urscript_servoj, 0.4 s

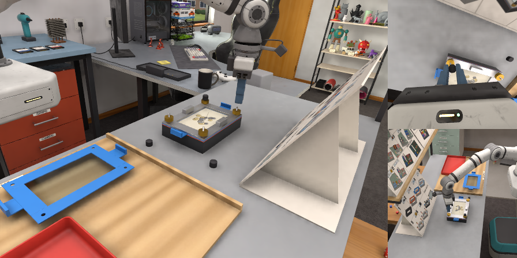R joints -37 62 51 0 67 20, 639 439 100, 0 0 -100, 29 -96 0, 16. Torso joints 569. Base. Camera 881 -238 369, -44 77 -47, 85 52 6
servoj([-0.6480, 1.0855, 0.8858, 0.0000, 1.1711, 0.3563])
rq_move(217)
set_torso([0.569])
set_base([0.000, 0.000, 0.0000])

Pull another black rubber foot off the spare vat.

servoj([-0.5622, 1.1108, 0.8460, -0.0004, 1.1869, 0.2709])
rq_move(235)
